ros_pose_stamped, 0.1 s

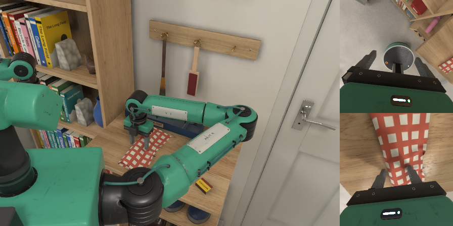R 474 -239 24, 0 -1 -100, -51 -86 1, 60. L 485 128 164, 0 0 -100, 0 -100 0, 110. Base. Camera -296 -261 744, 80 -10 -59, -9 -99 5
right_pose: {position: {x: 0.4738, y: -0.2390, z: 0.0243}, orientation: {x: 0.965, y: -0.263, z: -0.001, w: 0.004}}
right_gripper: {position: 0.0596}
left_pose: {position: {x: 0.4847, y: 0.1280, z: 0.1641}, orientation: {x: -1.000, y: 0.000, z: 0.001, w: 0.000}}
left_gripper: {position: 0.1100}
base: {forward: 0.0000, left: 0.0000, turn_left: 0.000}

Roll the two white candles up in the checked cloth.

right_pose: {position: {x: 0.4743, y: -0.2385, z: 0.0144}, orientation: {x: 0.965, y: -0.263, z: 0.000, w: 0.003}}
